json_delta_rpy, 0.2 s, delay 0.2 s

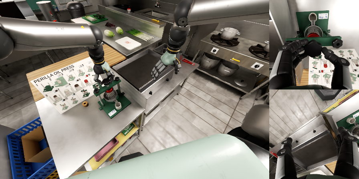R 514 -302 332, 0 0 -100, 0 100 0, 126, tips 0 -75 145, 23 74 147, 0 74 147, -23 74 147. L 620 61 254, -1 0 -100, -37 93 0, 47, tips 0 30 144, 23 -24 145, 0 -35 147, -23 -26 146. Base. Camera 130 -19 726, 61 -15 -78, -24 -97 0

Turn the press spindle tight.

{"left": {"position": {"x": 0.8, "y": -0.5, "z": -0.1}, "rotation": {"roll": 0.0, "pitch": 0.5, "yaw": -23.8}, "grip": 0.26, "thumb": {"thumb_x": 0.0, "thumb_y": 1.1, "thumb_z": 0.1}, "index": {"index_x": 0.0, "index_y": -1.0, "index_z": 0.0}, "middle": {"middle_x": 0.0, "middle_y": -1.0, "middle_z": 0.2}}}
